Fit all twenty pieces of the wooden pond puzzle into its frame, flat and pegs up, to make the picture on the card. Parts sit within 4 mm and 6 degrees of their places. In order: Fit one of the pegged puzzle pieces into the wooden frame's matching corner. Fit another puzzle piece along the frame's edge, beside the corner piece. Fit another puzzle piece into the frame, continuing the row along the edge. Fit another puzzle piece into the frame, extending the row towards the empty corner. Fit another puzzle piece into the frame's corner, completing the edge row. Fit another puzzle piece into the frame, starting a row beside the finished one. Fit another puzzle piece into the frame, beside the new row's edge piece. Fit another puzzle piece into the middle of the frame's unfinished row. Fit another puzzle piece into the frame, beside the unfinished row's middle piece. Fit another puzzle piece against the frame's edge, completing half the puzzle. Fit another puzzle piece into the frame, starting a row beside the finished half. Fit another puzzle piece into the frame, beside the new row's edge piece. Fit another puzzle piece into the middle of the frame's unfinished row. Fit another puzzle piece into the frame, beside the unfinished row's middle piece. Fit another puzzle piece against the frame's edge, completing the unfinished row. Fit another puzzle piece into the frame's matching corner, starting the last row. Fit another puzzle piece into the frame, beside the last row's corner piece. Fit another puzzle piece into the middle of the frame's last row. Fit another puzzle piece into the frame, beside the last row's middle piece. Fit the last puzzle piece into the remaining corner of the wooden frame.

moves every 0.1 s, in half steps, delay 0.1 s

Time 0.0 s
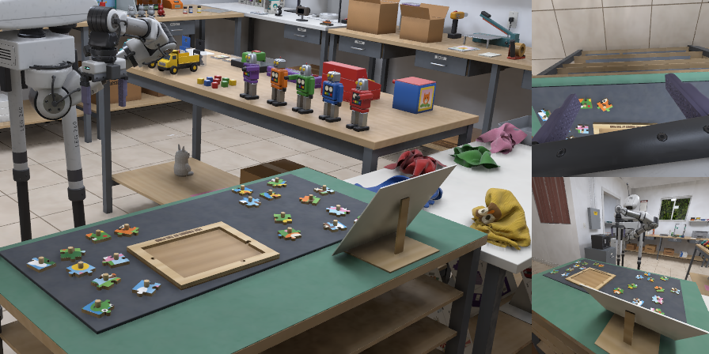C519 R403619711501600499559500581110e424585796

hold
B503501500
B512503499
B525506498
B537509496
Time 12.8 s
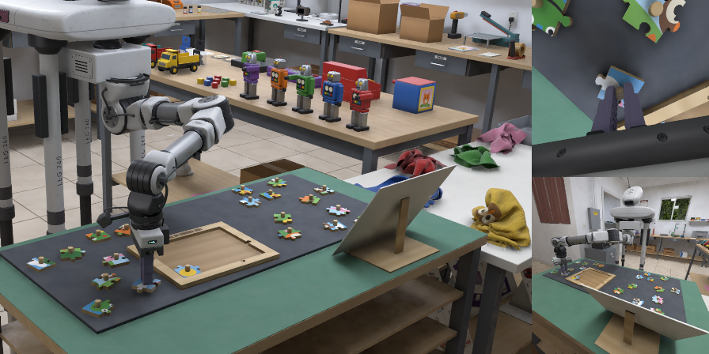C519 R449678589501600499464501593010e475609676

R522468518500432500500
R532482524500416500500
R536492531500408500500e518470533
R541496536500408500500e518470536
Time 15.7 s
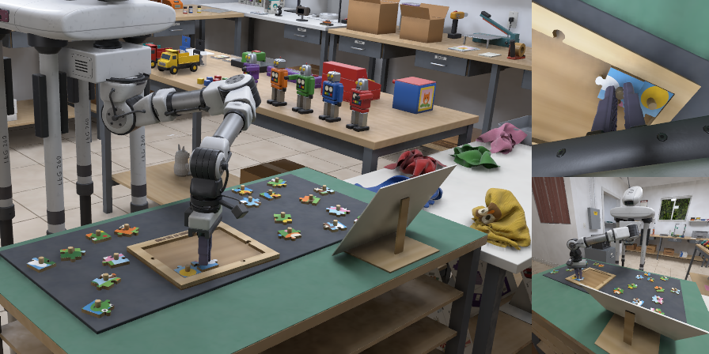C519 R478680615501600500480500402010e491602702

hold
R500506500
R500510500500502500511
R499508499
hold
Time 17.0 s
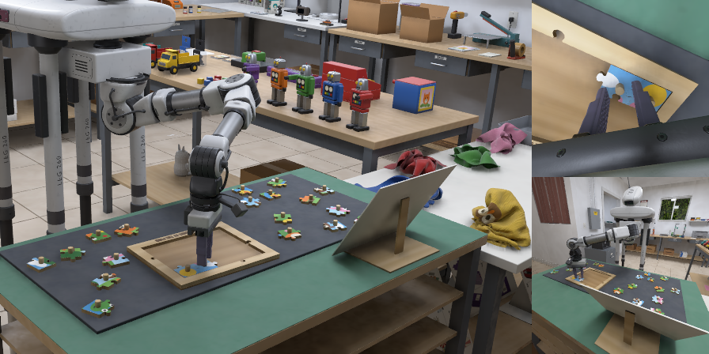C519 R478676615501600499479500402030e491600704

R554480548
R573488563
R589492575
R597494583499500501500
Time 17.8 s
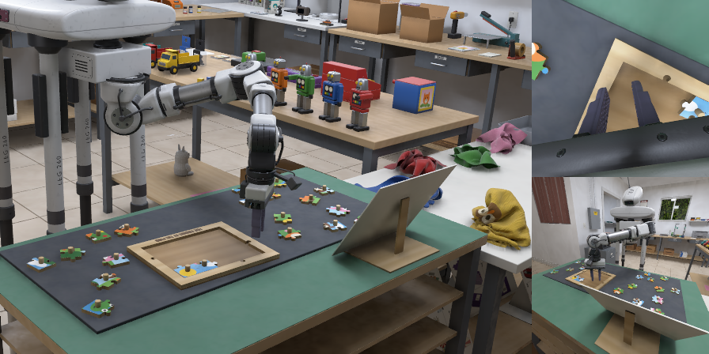C519 R510671642501600499480499402030e496598731

R603502586
R603504586
R602506587499500499500
R600508586
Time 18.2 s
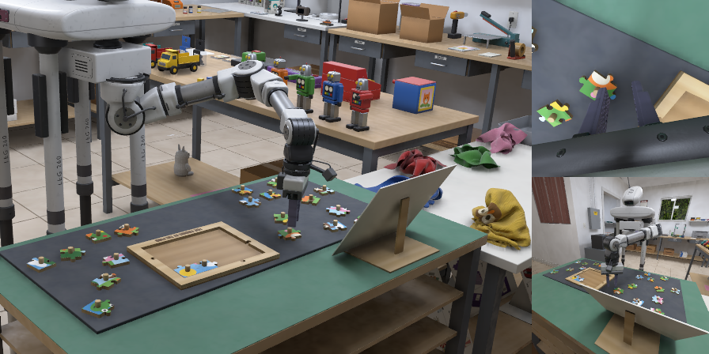C519 R531671661501600500480500402030e497600744

R594508581
R584508571500498500500
R564506555
R547506541
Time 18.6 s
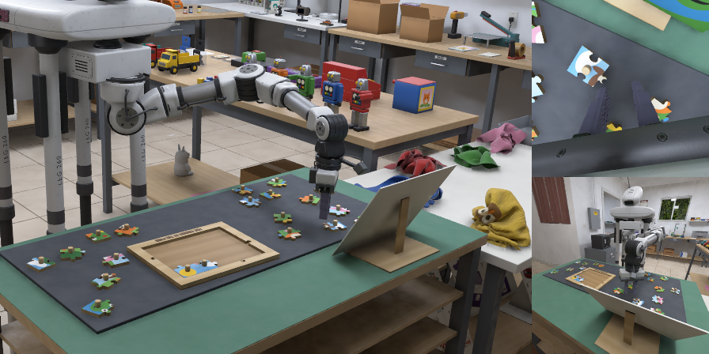C519 R551673679501600499481499402030e497604751

R529512525
R516522512
R506516503
hold
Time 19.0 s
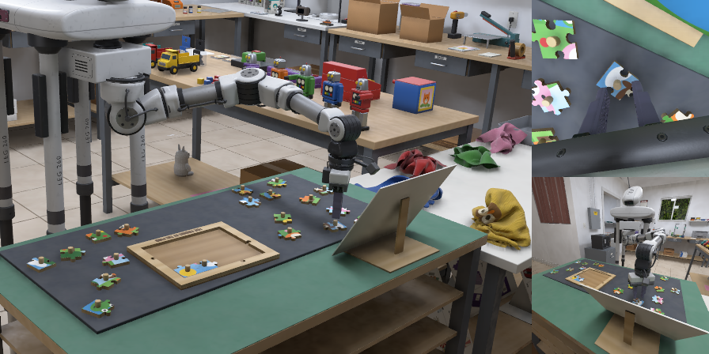C519 R558676685501600499481499402030e497607752

R500500500
hold
hold
hold
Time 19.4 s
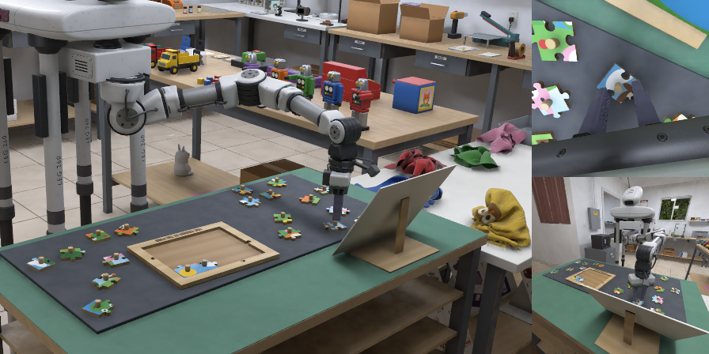C519 R559677685501600499481500402030e497608752

R499502504
R496506507500500500495
R497520506
R499530501500500500489
R500528500
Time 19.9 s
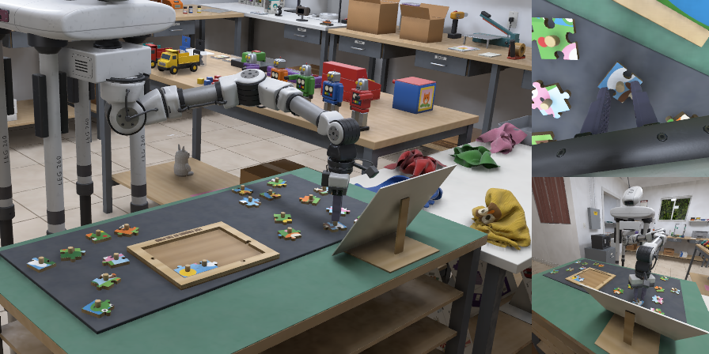C519 R558678686501600499481500402025e497608753

R500516500500500500481
hold
hold
hold
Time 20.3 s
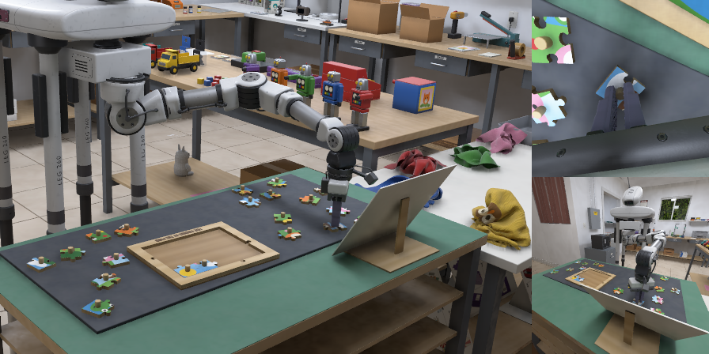C519 R558682686501600499481500402010e498610753

R500498500
R500482500
R499462499500502500500
R487452488500510500500
R471456475500522500500
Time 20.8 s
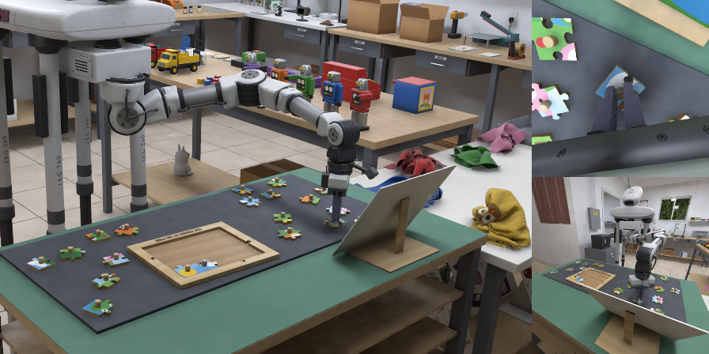C519 R558677686501600499480500402010e497608753

R452468458500532500500
R437480444500538500500
R422488432500542500500
R413490423500544500500
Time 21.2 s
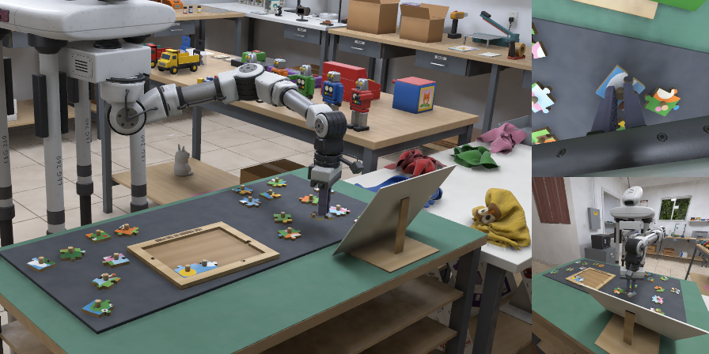C519 R544671674502600499453500412010e496603751

R410492421500544500500
R410496421500542500500
R410498421500542500500
R410498421501542501500
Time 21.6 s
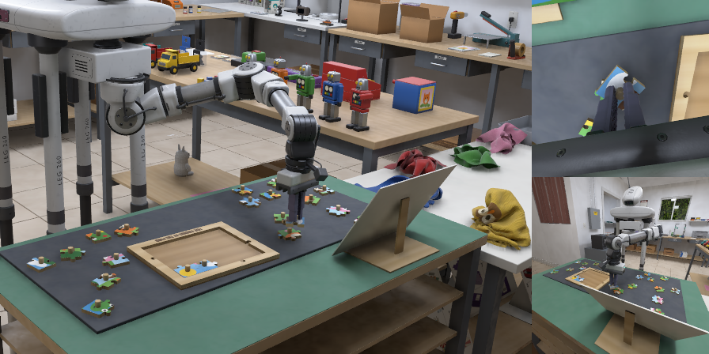C519 R528670659502600499430501428010e497601745

R410500421501542501500
R410504421500542500500
R410506421500544500500
R411506422500544500500
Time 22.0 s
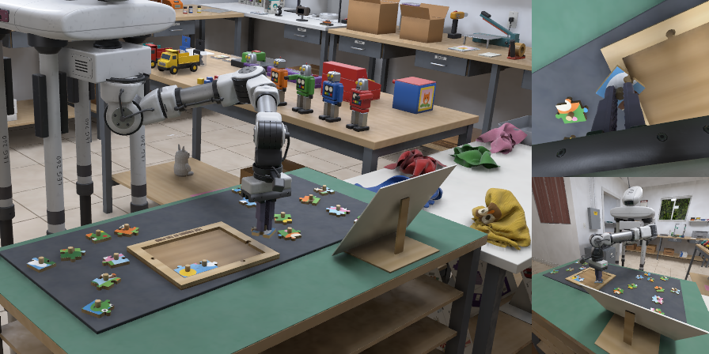C519 R508670641501600500412501453010e497601733

R416506426500542500500
R426506436500540500500
R443506449499538501500
R458506463499532501500
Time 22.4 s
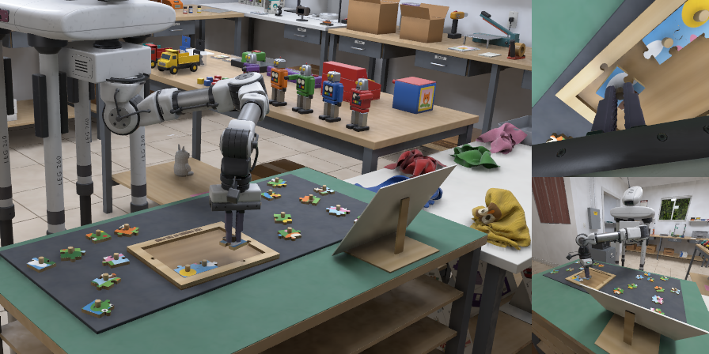C519 R490671625501600500401501486010e495604715

R475510477500522500500
R487516488500512500500
R496526496500506500500
R499528499
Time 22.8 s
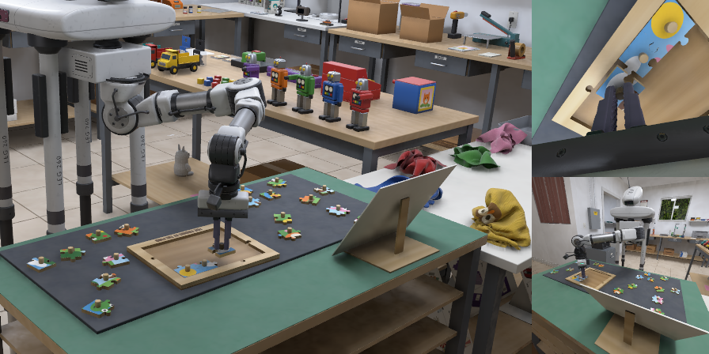C519 R486674622501600500400501497010e495605712

R500520500
hold
hold
hold
R500504500
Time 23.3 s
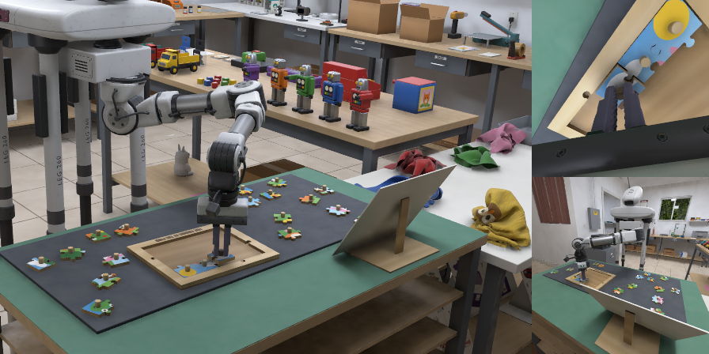C519 R486677622501600500400501498010e495607711

R500508500
R500510500
R500508500
R500506500
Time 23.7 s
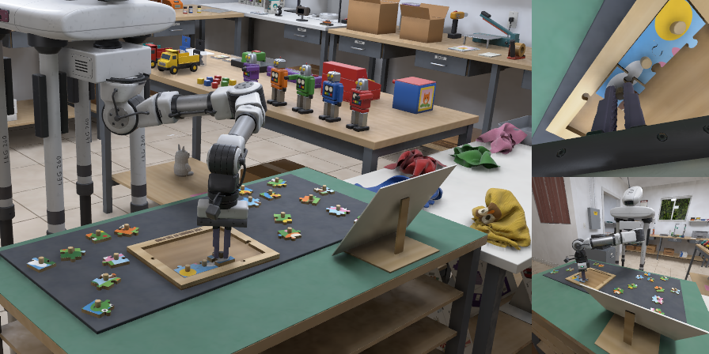C519 R486679622501600500400501498010e495608711

hold
hold
hold
R500506500
R499510499499500499511
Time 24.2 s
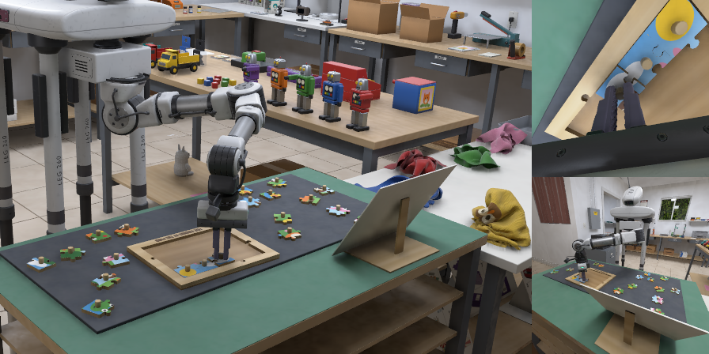C519 R486680622501600500400501498010e495608711

R499508499
hold
hold
R500498500500500500509
